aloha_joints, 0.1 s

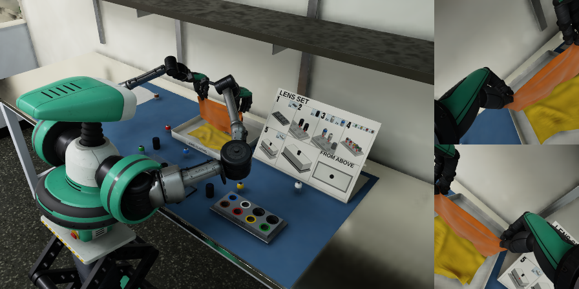R joints 107 33 -76 84 -117 70 -137, 666 -83 183, 20 7 -98, 96 17 21, 0, tips 15 37 126, 21 52 126, 4 51 126, -13 47 122, -28 49 109. L joints 96 34 -63 86 56 -75 37, 666 109 178, 20 -6 -98, -96 17 -20, 0, tips 15 -38 126, 22 -50 126, 4 -49 126, -13 -47 122, -28 -49 110. Torso joints 208. Base. Camera -394 -919 906, 62 56 -55, 67 -75 0
[1.681, 0.592, -1.092, 1.497, 0.973, -1.317, 0.653, 0.00, 0.015, -0.038, 0.126, 0.022, -0.050, 0.126, 0.004, -0.049, 0.126, -0.013, -0.047, 0.122, -0.028, -0.049, 0.110, 1.859, 0.581, -1.329, 1.469, -2.041, 1.216, -2.387, 0.00, 0.015, 0.037, 0.126, 0.021, 0.052, 0.126, 0.004, 0.051, 0.126, -0.013, 0.047, 0.122, -0.028, 0.049, 0.109, 0.208, 0.000, 0.000, 0.000]

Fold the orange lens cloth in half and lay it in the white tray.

[1.681, 0.588, -1.093, 1.491, 0.972, -1.315, 0.651, 0.00, 0.016, -0.052, 0.121, 0.021, -0.043, 0.123, 0.005, -0.045, 0.124, -0.013, -0.047, 0.122, -0.028, -0.049, 0.110, 1.858, 0.582, -1.328, 1.469, -2.040, 1.215, -2.387, 0.00, 0.016, 0.053, 0.121, 0.020, 0.045, 0.124, 0.004, 0.046, 0.124, -0.013, 0.047, 0.122, -0.028, 0.049, 0.109, 0.208, 0.000, 0.000, 0.000]
